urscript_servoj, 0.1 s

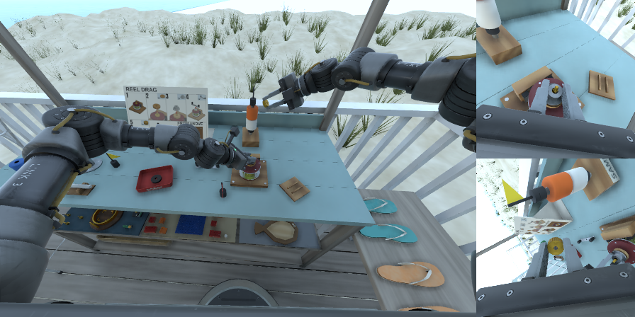R joints 110 29 -118 73 -17 33 -167, 725 -107 281, 31 75 -58, -35 -47 -81, 26. L joints 89 22 -106 108 -22 -29 -75, 581 -41 120, 50 -65 -57, -79 -61 1, 23. Torso joints 718. Base. Camera 131 1 575, 70 1 -72, 2 -100 0
servoj([1.9218, 0.4989, -2.0537, 1.2691, -0.2968, 0.5694, -2.9095]) # right
rq_move(194) # right
servoj([1.5556, 0.3912, -1.8444, 1.8832, -0.3885, -0.5130, -1.3033]) # left
rq_move(202) # left
set_torso([0.718])
set_base([0.000, 0.000, 0.0000])

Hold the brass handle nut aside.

rq_move(223) # right
servoj([1.5460, 0.3908, -1.8471, 1.8784, -0.3793, -0.5154, -1.3151]) # left
rq_move(220) # left
set_base([0.000, 0.000, 0.0004])
